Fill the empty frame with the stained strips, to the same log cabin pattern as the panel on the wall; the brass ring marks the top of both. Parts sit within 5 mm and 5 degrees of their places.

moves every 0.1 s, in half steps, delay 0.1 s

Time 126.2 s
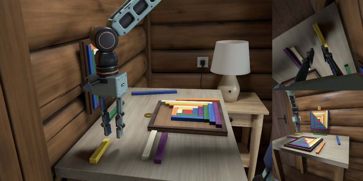C518 R478585414501600503409500540032e549467435

R455506473495474502500
R467508485496482503500
R481508490498488504500
R491504495499494502500
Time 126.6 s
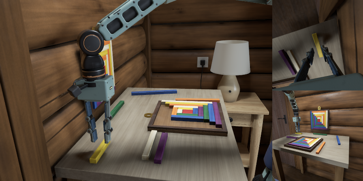C518 R470587410500600500403500524032e546478432

R496502498
hold
hold
R500510500
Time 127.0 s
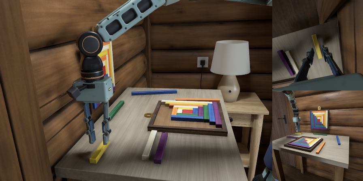C518 R469587409500600500403500523032e545479432

R500522500
R500528500
R500522500
R500516500
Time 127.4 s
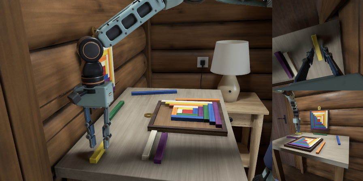C518 R469592409500600500403500523032e545482431

R500510500
R500506500
R500502500
R500500500500500500482
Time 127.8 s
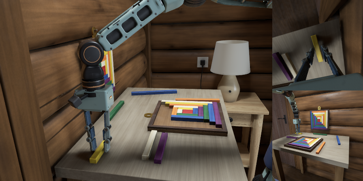C518 R469594409499600500403500523032e545483431

hold
hold
hold
hold
